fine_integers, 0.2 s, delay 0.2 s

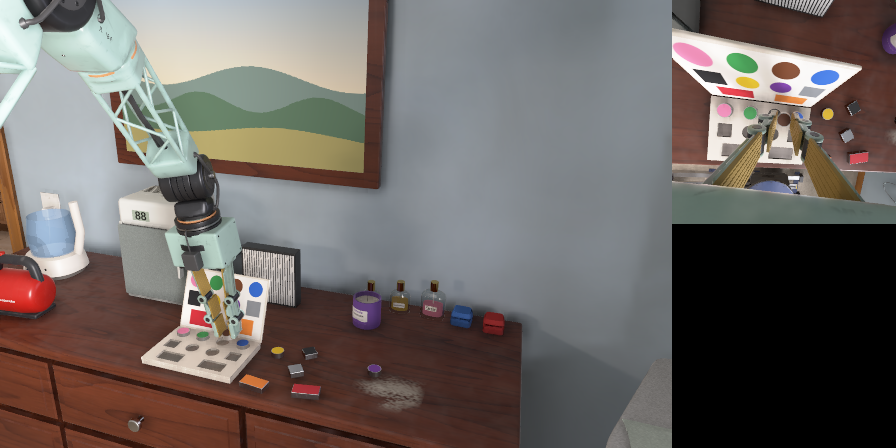R 907 69 66, 13 -11 -98, -1 -99 11, 26. Camera 13 -477 660, 89 30 -33, 32 -95 1
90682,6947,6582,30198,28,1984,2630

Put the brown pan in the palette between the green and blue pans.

90890,8644,5753,30327,46,2031,1882
